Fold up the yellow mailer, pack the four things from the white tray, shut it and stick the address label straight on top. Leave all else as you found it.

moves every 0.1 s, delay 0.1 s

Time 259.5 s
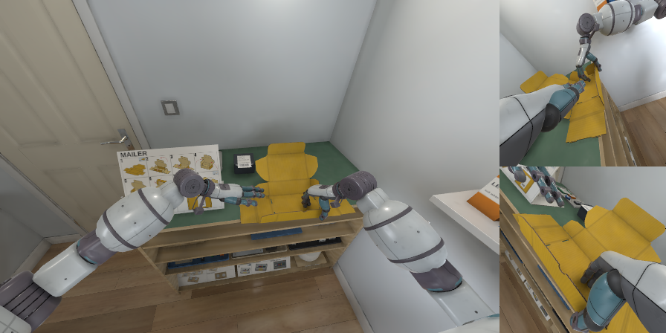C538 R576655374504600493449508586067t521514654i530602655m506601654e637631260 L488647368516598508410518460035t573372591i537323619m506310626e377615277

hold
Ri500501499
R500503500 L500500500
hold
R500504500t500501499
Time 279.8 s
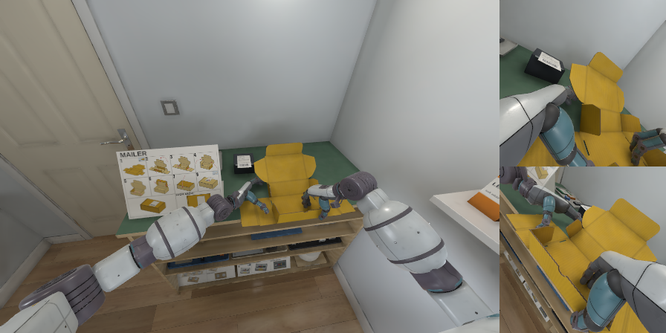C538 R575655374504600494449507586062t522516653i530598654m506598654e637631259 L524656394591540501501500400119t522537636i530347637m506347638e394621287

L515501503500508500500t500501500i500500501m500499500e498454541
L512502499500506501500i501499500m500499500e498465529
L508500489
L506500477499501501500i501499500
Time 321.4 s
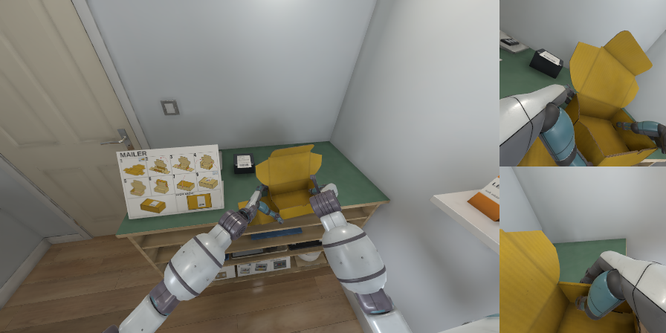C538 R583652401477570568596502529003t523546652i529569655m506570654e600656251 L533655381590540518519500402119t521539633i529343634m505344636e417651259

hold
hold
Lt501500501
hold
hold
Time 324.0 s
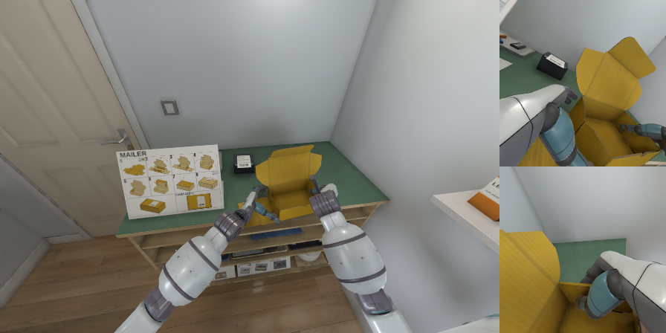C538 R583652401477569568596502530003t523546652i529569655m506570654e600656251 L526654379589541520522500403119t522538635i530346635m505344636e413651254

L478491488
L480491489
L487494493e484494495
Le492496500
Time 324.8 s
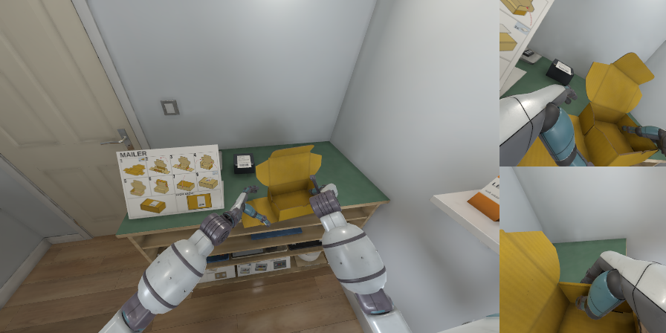C538 R583652401477569568596502529003t523546652i529569655m506570654e600656251 L518651375589541520522499403119t522539634i530346635m505344636e404649250

Lt503491509i499513511m500507507
Lt500483514i500516513m500511510
Lt499479513i500520513m500521514
Lt499484509m500516511
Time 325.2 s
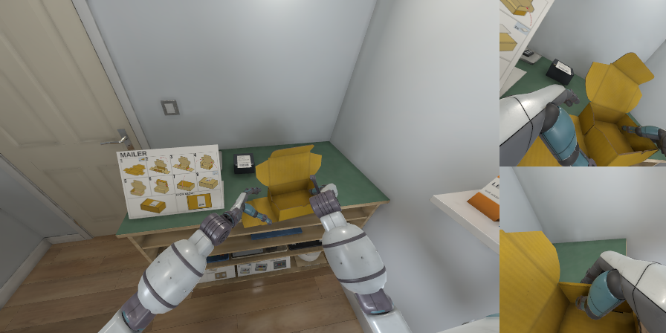C538 R583652401477570568596502529003t523546652i529569655m506570654e600656251 L518651375589541520522499402119t522523648i530361649m505357647e404649250

Lt501491504i500510505m500513507
Lt500496502i500504502
hold
L500498499t499494501i500504501m500503500
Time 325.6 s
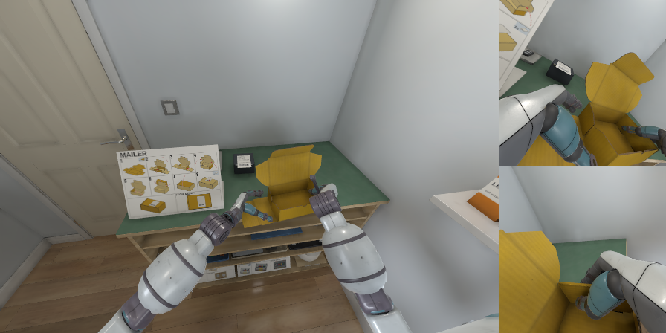C538 R583652401477569568596502529003t523546652i529569655m506570654e600656251 L518651375589541520522500402119t522514652i530371654m505369654e404649250

L500489498t500491501i500507501m500506500
L501477497t500489501i500509500m500509500
L503467496502501501500t500489500i500506499m500510500
L506465496506504504500t499489500i500504498m500510500
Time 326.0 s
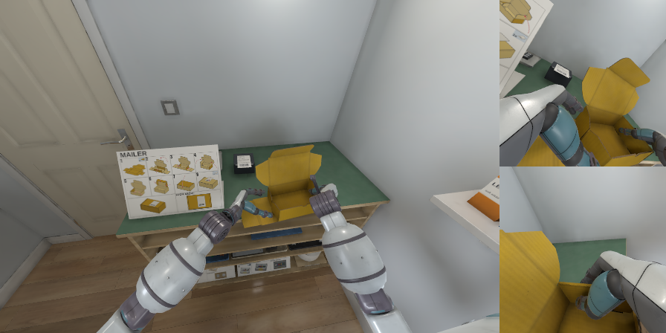C538 R583652401477569568596502529003t523546652i529569655m506570654e600656251 L518642374589541520522501402100t522501653i530383656m506379654e404649251

L511471501512508509500t499489500i500504499m500510500e485482528
L517479507518513513500t500490500i500507499m500511500
L520486511523516516500t500489500i500509500m500511500
L521490512525517518500t500489500i500510500m500511500
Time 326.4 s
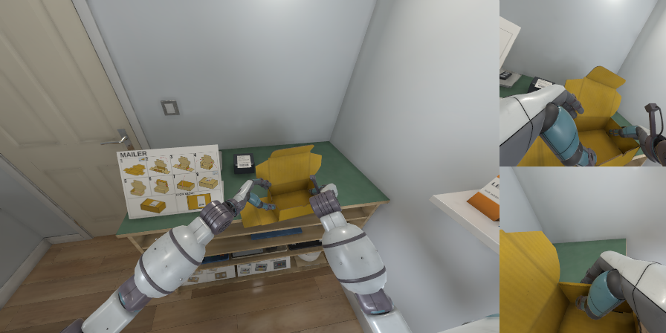C538 R583652401477570568596502529003t523546652i529569655m506570654e600656251 L524633376584552517504526403076t521488653i530391654m506392654e398640265

L522490511526518519500t500497500i500511500m500511500
L522490510526518518500t500498500i500505500m500505500
L523491512526518518500t500498500i500505500m500505500
L525493513525518518500i500504500
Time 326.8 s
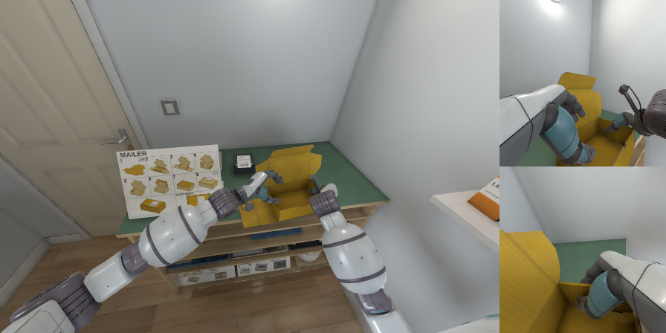C538 R583652401478570568596502529003t523546652i529569655m506570654e600656251 L533630380573566520471556422062t521483653i530400654m506402654e392621286

L529495517524517518500t500499500i500502500m500501500
L533498520523516517500t501491499i500506499m500503499
L537500523522516516500t500501500i501500500m501500500
L540500526521515516500t500495500i500504500m500502500
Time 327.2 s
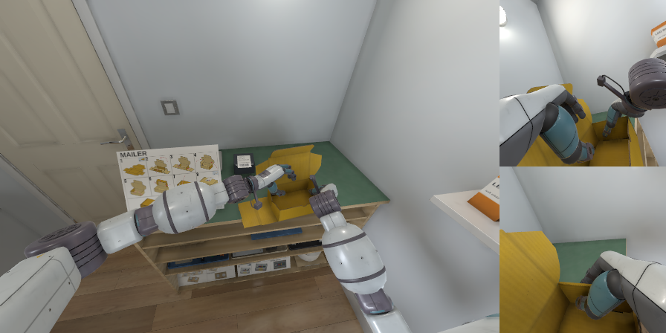C538 R583652401478570568596502529003t523546652i529569655m506570654e600656251 L546629388561574528442566453052t522477653i530406654m506405654e398598308

L541501526520514516500t500503501i500498501m500499501
L542501524518513514500t500502500
L542500521514510511500i500498500
L544500518510507508500
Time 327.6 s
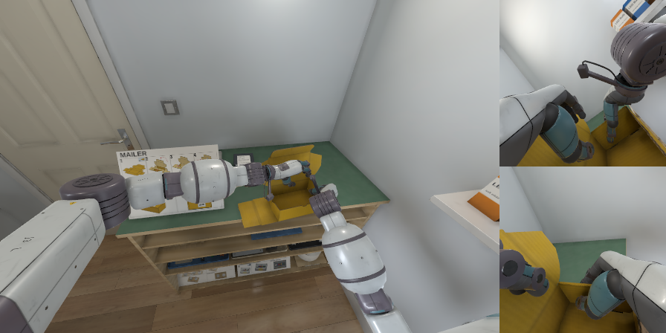C538 R583652401478570568596502529003t523546652i529569655m506570654e599656251 L563629399553576538424562482056t521480653i530404655m506404655e416576326

L545500515506504505500
L545499514504502503500
L542500512503502502500
L537500510503501502500
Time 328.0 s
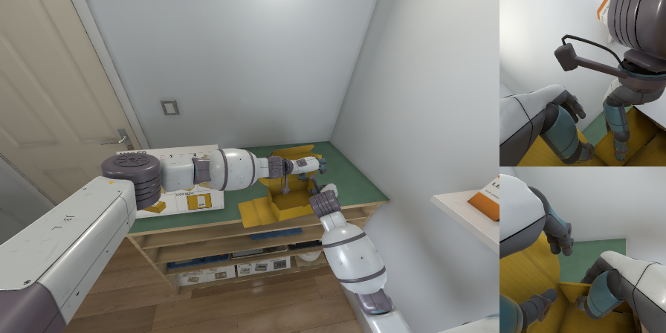C538 R583652401478570568596502529003t523546652i529569655m506570654e600656251 L581630405551576540419559490056t521481653i530404654m506404655e436570332

L523500507
hold
L499499500500500500500
hold
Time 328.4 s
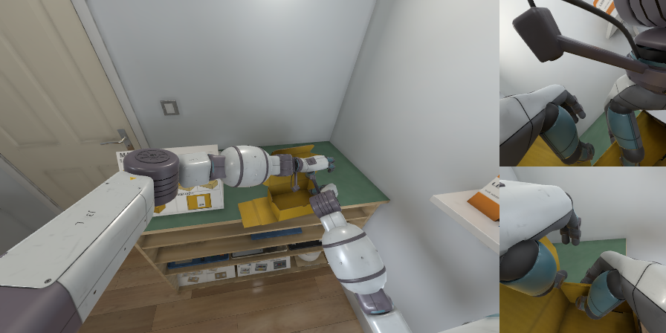C538 R583652401477570568596502529003t523546652i529569655m506570654e600656251 L587630407550576541419558491057t521481653i530404654m506404655e443569333

hold
R501503500t502521492i500483493m501492496
R501506500t502518494i501486495m501493497
R500507500t502515494i501487495m500494497
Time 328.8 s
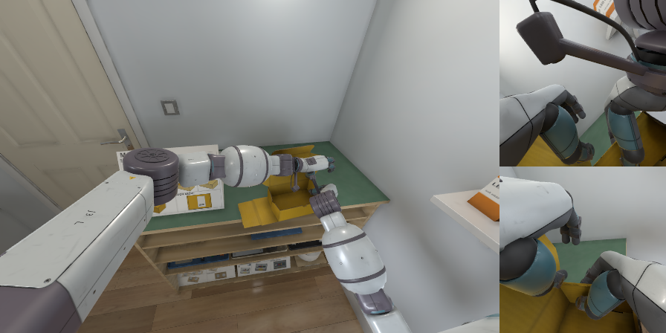C538 R583653401477569568596502529003t523546652i529569655m506570654e599656251 L587630407550576541419558492057t521481653i530404654m506404655e443569333

R499507499t501512496i500490496m500495497
R499507500m500495498
Rt500511496 L500501501
Rt499511497i500490497
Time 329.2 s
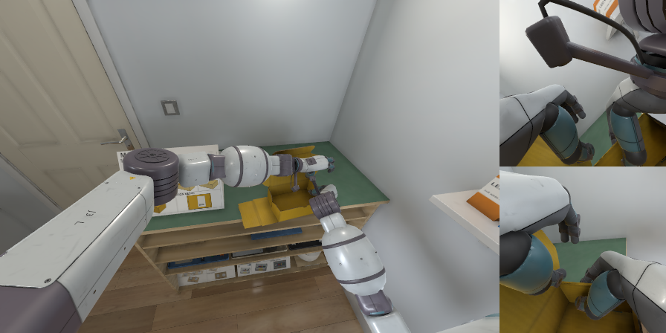C538 R583653401477569569596502530004t524546652i530570655m506570654e599656251 L587630407550576541419558492057t521481653i530404654m506404655e443569333

Rt499510497i500491497m500495498
hold
Rm500496498 L501503502
L501506502
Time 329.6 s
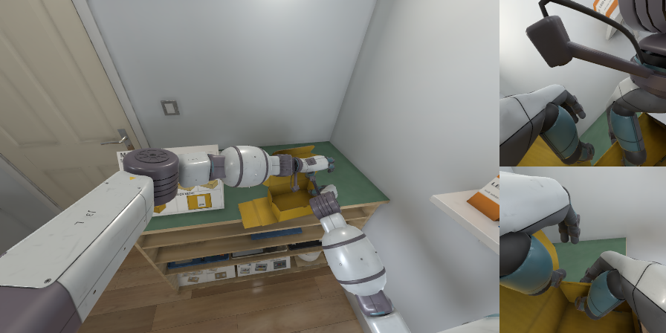C538 R583653401477569569596502529004t524545652i531570655m505570654e599656251 L587630407550576541419558492057t521481653i530404654m506404655e444569333

L502509501
L502508502
L501509502
L500509502
